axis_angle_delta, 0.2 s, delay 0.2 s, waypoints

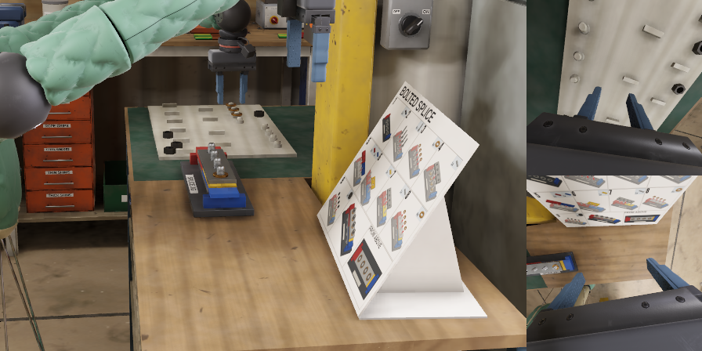R 604 -712 332, 0 0 -100, 0 -100 0, 110. L 694 96 96, 0 0 -100, -100 0 0, 46. Camera 164 -1978 581, 27 91 -30, 96 -28 3

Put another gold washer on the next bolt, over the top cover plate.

right position: 0.0 -0.1 0.0; rotation: -0.57 0.81 0.13 0.1
left position: 1.6 5.3 -0.1; rotation: 0.12 0.01 0.99 2.1
